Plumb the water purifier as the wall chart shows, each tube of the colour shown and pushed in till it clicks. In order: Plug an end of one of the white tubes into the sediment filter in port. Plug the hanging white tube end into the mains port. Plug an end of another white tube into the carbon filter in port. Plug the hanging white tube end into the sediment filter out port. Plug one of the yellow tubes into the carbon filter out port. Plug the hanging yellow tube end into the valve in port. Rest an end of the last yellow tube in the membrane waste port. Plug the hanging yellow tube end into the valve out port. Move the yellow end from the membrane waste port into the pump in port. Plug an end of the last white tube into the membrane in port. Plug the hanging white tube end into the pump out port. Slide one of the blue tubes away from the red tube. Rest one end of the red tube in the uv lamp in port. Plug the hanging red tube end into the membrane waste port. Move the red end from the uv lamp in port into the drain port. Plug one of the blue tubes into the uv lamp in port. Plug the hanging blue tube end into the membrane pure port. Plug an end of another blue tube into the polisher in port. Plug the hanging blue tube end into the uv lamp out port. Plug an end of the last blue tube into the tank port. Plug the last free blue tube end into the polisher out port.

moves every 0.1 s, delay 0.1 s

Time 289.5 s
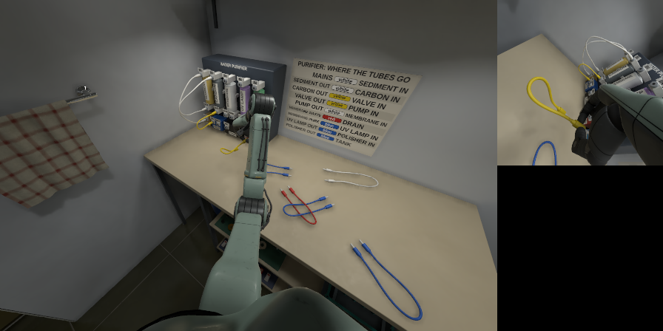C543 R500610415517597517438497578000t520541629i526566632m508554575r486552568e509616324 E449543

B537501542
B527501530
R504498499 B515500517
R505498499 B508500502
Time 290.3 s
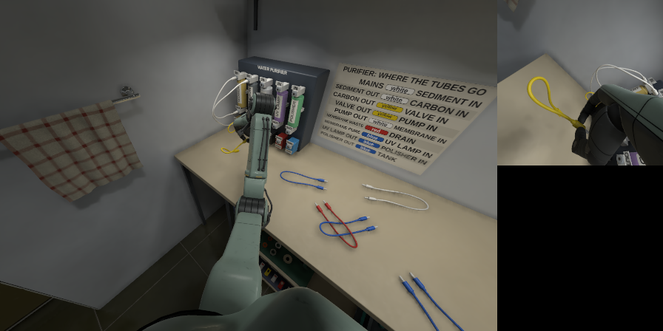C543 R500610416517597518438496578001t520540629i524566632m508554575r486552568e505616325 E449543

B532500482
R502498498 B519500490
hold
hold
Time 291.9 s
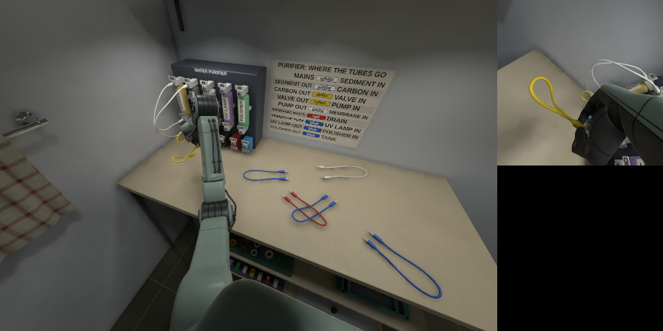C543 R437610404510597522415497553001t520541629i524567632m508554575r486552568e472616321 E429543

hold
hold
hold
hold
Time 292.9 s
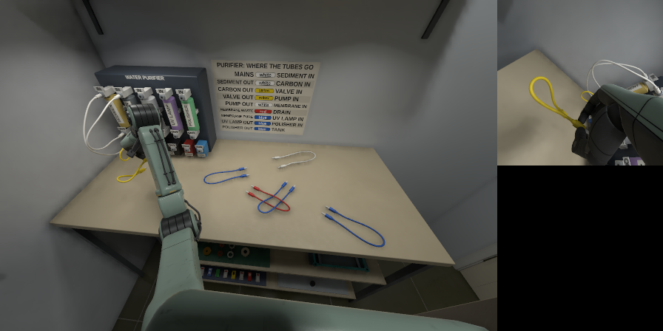C543 R399611384505597524405497530001t520541629i524567632m508554575r486552568e453617311 E416543

R475535476499484498500
R478541485499482499500
R486543500499481499500t501508497i502492496
R498539518500483500500t501509496i502490495
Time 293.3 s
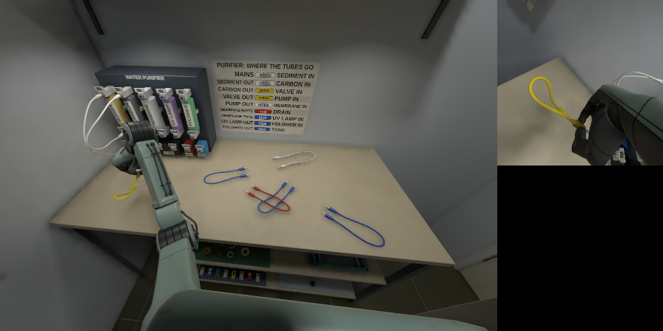C543 R390626376501597524400499508001t520541629i524567632m508554575r486552568e451623306 E416543

R506534530501486501500t501510495i502489494
R510529533501488501500t502512494i502487492
R510524531501490500500t503513494i503486491
R509521529502492500500t503514494
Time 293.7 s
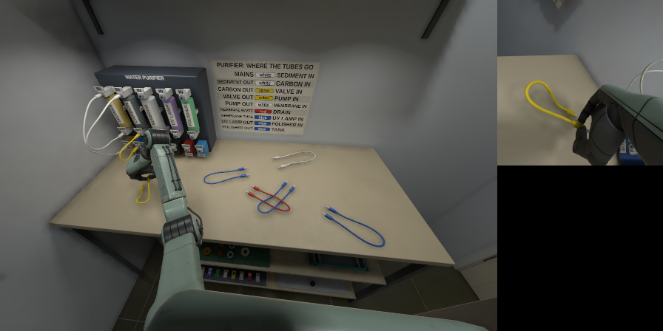C543 R390642386496597523401500485000t519541628i524566632m508554575r486552568e454619310 E416543

R509518527502494501500
R508515524502496501500t504513494
R507510519
R505506512
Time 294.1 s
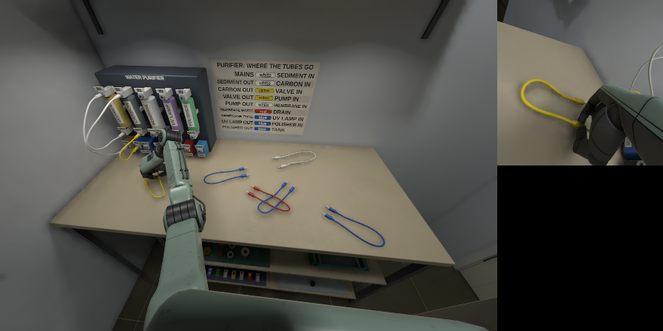C543 R393651398493597525403500475000t518541628i525566632m508554575r486552568e456609317 E416543

R503503506500500500500
R501501503t503512495i502487492
Ri503486492
Ri503487492
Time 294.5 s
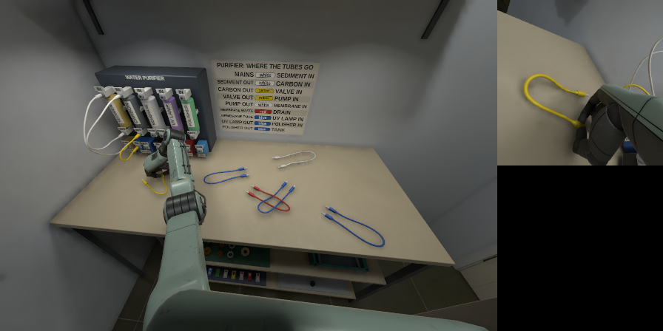C543 R395652401493597524403500475000t519541628i524566632m508554575r486552568e457604320 E416543

Rt504513494i503486491
Rt502506497i501493496
Rt500499500i498500500
Ri498501500
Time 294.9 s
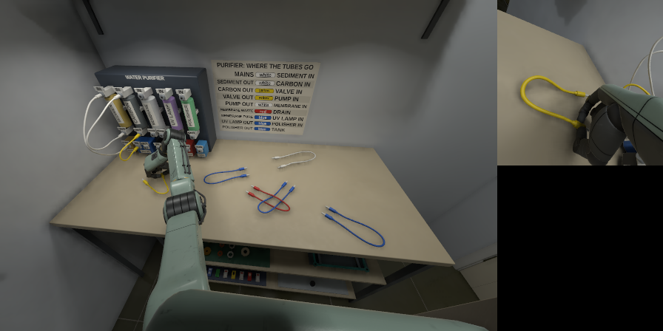C543 R395652402493597525403500475000t518541628i526566632m508554575r486552568e457604320 E416543

Rt500499500i499501500
R500501500i499502500
Rt501499500
Rt501495500i499506500m500500501r500500501
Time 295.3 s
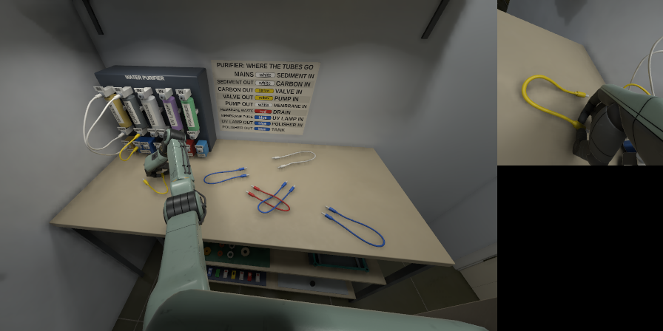C543 R395652401493597525403500475003t518539628i524567631m508554575r486552568e457605320 E416543

Rt502491500i498513500m500499506r500498505
Rt503494500i498513499m500498509r500499506
Rt503499500i499510499m500498509r500499506
Rt502503501m500500507r501499506
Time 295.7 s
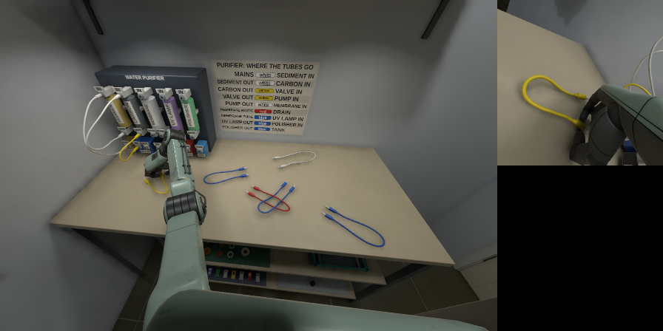C543 R395652401493597525403500475015t520531628i523579630m508552581r486551572e457605320 E416543

Ri500498500m500501505r501498505
Rt500502500i500495501r500498504
Rr500499502
R500496500t500501500
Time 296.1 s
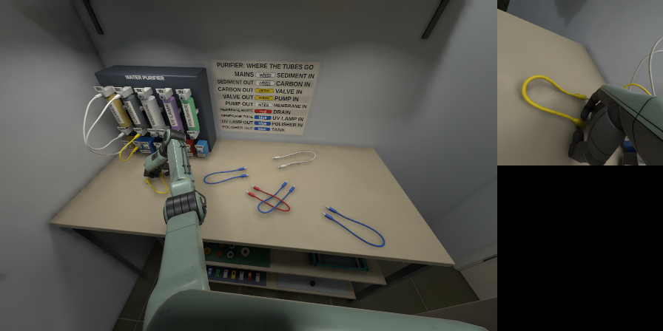C543 R395652401493597525403500475013t522534629i523579630m508552589r486548579e457605320 E416543

R500490500i500498500
R499483501500501500500i500499500
R498476501500504501500
R496477502499511503500
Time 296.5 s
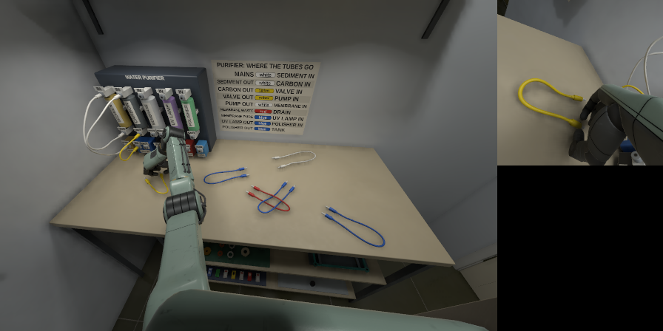C543 R395647402493597525403499476011t522535629i523578631m508552589r487548580e457604320 E416543

R493485503498518505500
R490493504497524506500
R489497505496527507500
R489500504497529508500
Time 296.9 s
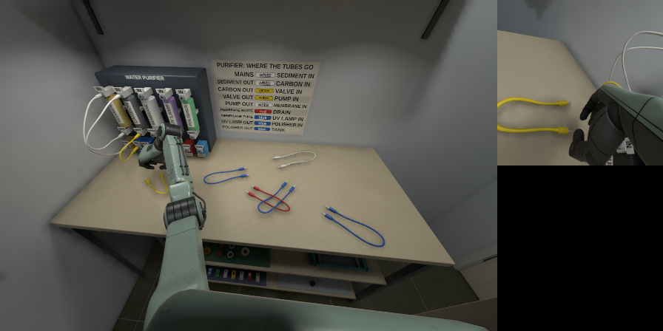C543 R391641403493597523401492507011t522535629i523578631m508552589r487548580e456612316 E416543

R490500503497530509500
R490500502497529509500
R491500502498529508500
R491501502498529508500
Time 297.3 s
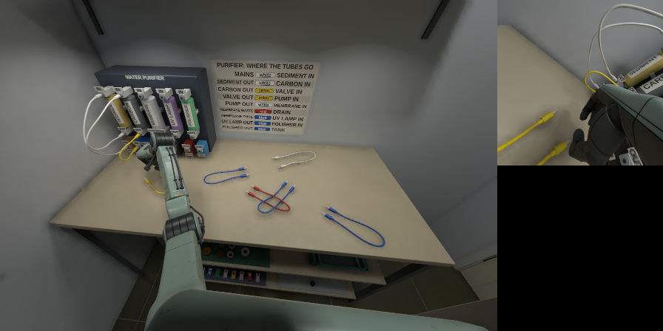C543 R387641405491597521412482545011t522535629i523578631m508552589r487548580e455620310 E416543

R491500501498529509500
R492500499498529509500
R493501499498529509500
R494501498498529509500
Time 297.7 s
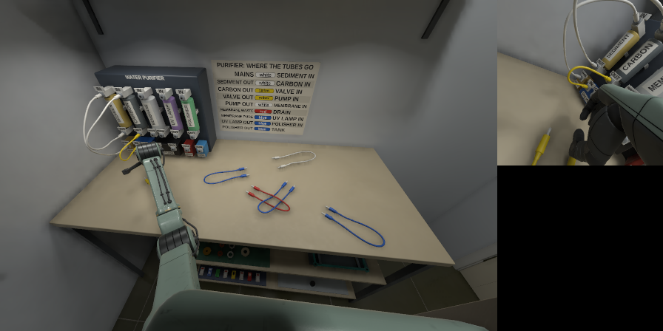C543 R383641405487597522444474579011t522535629i523578631m508552589r487548580e450627302 E416543

R494501497498529508500
R494501496498529508500
R495501495498530509500
R496501495499530509500
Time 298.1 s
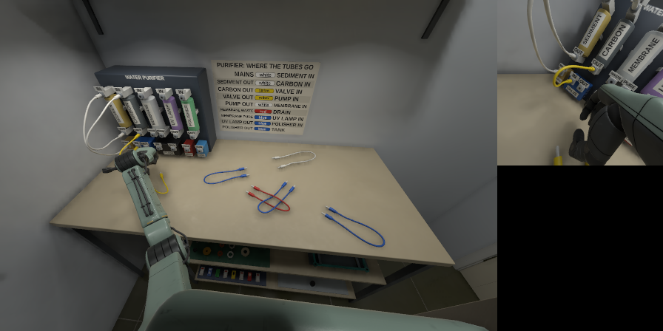C543 R380641404484595525487473595011t522535629i523578631m508552589r487548580e444628297 E416543

R496502494499529509500
R497502493499529509500
R497502492498529509500
R498502491498529509500
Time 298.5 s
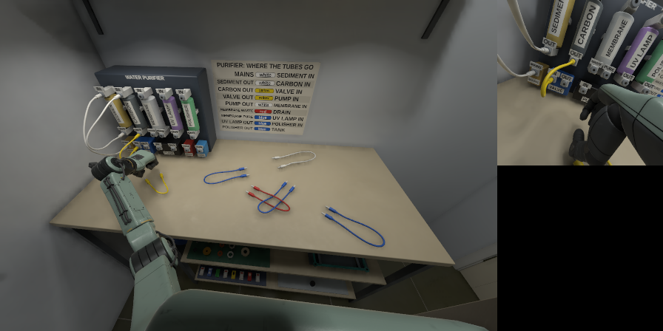C543 R379642402481593532534476591011t522535629i523578631m508552589r487548580e436625294 E416543

R498501490499529509500
R499501488499529509500
R500501488499530509500
R500501488499529509500
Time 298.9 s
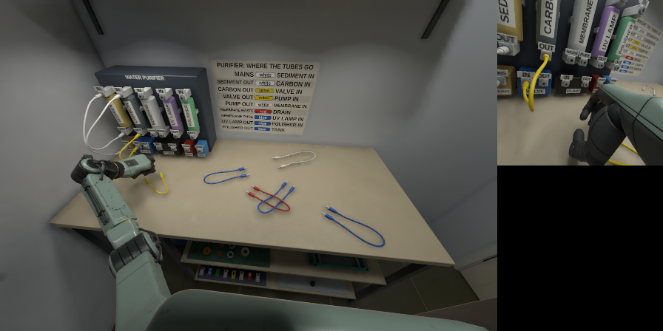C543 R378642398482591538572485567011t522535629i523578631m508552589r487548580e428617294 E416543

R501501487499527509500
R501501489500523508500
R501500492500516505500
R501500495499509503500
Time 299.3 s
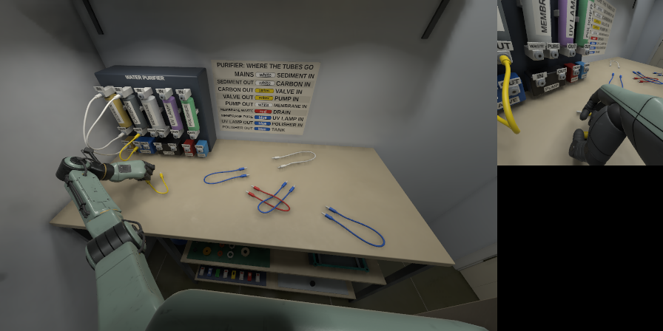C543 R378643393487588545594497533011t522535629i523578631m508552589r487548580e421605296 E416543

hold
hold
hold
hold
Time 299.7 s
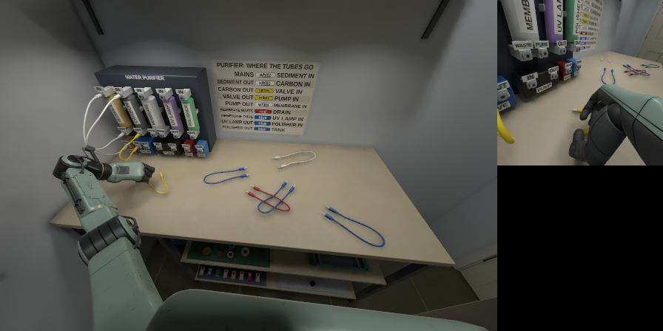C543 R379643392488588545597500525011t522535629i523578631m508552589r487548580e420601296 E416543

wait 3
R500499501
hold
R501500500
hold
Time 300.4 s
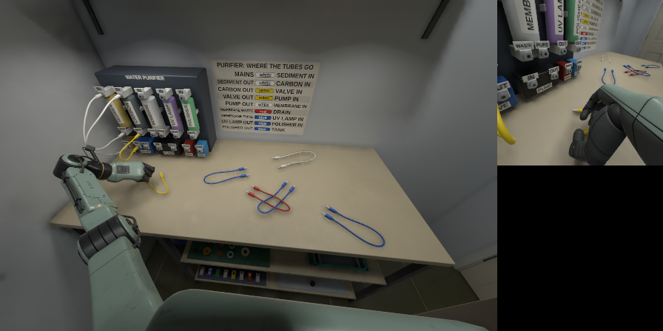C543 R379642392488588545597500525011t522535629i523578631m508552589r487548580e420601297 E416543

hold
hold
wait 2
R501500496500496500500
R503500493501492500500
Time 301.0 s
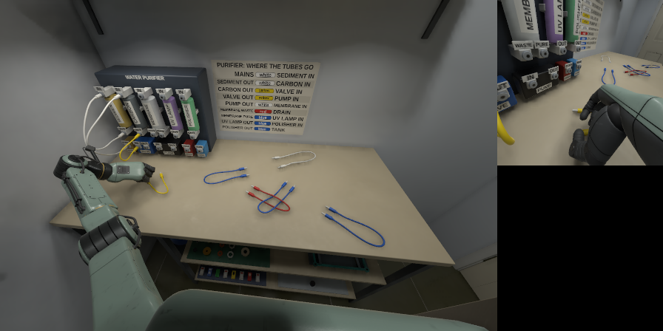C543 R379642392488588545597500526011t522535629i523578631m508552589r487548580e420601296 E416543

R505500491501490500500
R507499491500488500500
R509500492500487499500
R510501492501486499500
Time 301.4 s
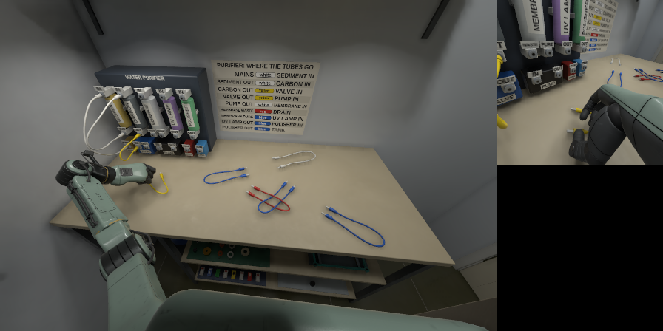C543 R382642388480588542590500544011t522535629i523578631m508552589r487548580e427620290 E416543

R513501492500484500500
R516501492499483501500
R514500493500484501500
R511500495500488500500
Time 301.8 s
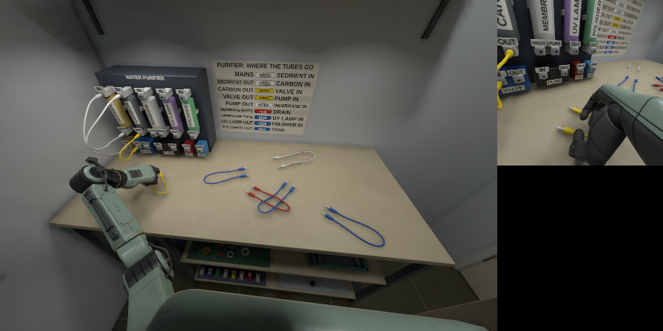C543 R387643384470588536578500563011t522535629i523578631m508552589r487548580e435631287 E416543

R507500496500493500500
hold
hold
hold
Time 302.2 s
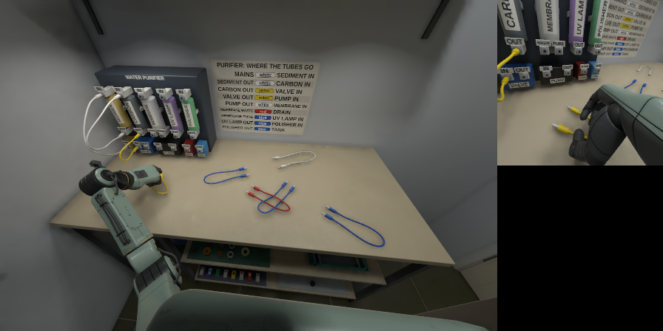C543 R389643383467588534572500570011t522535629i523578631m508552589r487548580e440636285 E416543

hold
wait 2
R496504504
R491509509
R487514513
